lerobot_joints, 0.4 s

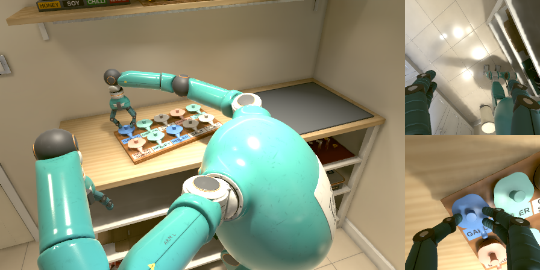R joints 110 49 -62 50 -95 102 -5, 658 -246 925, -4 -1 -100, -86 -51 4, 35, tips 0 -27 145, 12 25 146, -12 25 147. L joints 120 115 -62 127 -58 105 -45, 323 359 1056, 1 0 -100, 0 -100 0, 126, tips 0 75 145, 12 -74 147, -12 -74 147. Torso joints 391. Base. Camera -83 639 1578, 31 -77 -56, -94 -35 -4
{"right_j1.pos": 109.5, "right_j2.pos": 48.8, "right_j3.pos": -62.4, "right_j4.pos": 50.3, "right_j5.pos": -94.8, "right_j6.pos": 102.2, "right_j7.pos": -5.3, "right_grip.pos": 28, "right_thumb_x.pos": 0.0, "right_thumb_y.pos": -26.9, "right_thumb_z.pos": 145.3, "right_index_x.pos": 11.5, "right_index_y.pos": 25.2, "right_index_z.pos": 146.5, "right_middle_x.pos": -11.5, "right_middle_y.pos": 25.2, "right_middle_z.pos": 146.8, "left_j1.pos": 119.9, "left_j2.pos": 115.2, "left_j3.pos": -62.3, "left_j4.pos": 127.0, "left_j5.pos": -57.5, "left_j6.pos": 105.5, "left_j7.pos": -44.6, "left_grip.pos": 100, "left_thumb_x.pos": 0.0, "left_thumb_y.pos": 75.1, "left_thumb_z.pos": 145.4, "left_index_x.pos": 11.5, "left_index_y.pos": -74.1, "left_index_z.pos": 146.5, "left_middle_x.pos": -11.5, "left_middle_y.pos": -74.1, "left_middle_z.pos": 146.5, "t1.pos": 391.4, "forward.pos": 0.0, "left.pos": 0.0, "turn_left.pos": 0.0}

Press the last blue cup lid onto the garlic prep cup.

{"right_j1.pos": 116.1, "right_j2.pos": 51.4, "right_j3.pos": -64.7, "right_j4.pos": 52.8, "right_j5.pos": -90.3, "right_j6.pos": 106.9, "right_j7.pos": -2.8, "right_grip.pos": 43, "right_thumb_x.pos": 0.0, "right_thumb_y.pos": -36.1, "right_thumb_z.pos": 145.1, "right_index_x.pos": 11.5, "right_index_y.pos": 35.0, "right_index_z.pos": 146.3, "right_middle_x.pos": -11.5, "right_middle_y.pos": 35.4, "right_middle_z.pos": 146.6, "left_j1.pos": 120.3, "left_j2.pos": 115.2, "left_j3.pos": -61.9, "left_j4.pos": 126.8, "left_j5.pos": -57.2, "left_j6.pos": 106.0, "left_j7.pos": -44.5, "left_grip.pos": 100, "left_thumb_x.pos": 0.0, "left_thumb_y.pos": 75.1, "left_thumb_z.pos": 145.4, "left_index_x.pos": 11.5, "left_index_y.pos": -74.1, "left_index_z.pos": 146.5, "left_middle_x.pos": -11.5, "left_middle_y.pos": -74.1, "left_middle_z.pos": 146.5, "t1.pos": 389.0, "forward.pos": -0.1, "left.pos": -0.1, "turn_left.pos": 0.0}
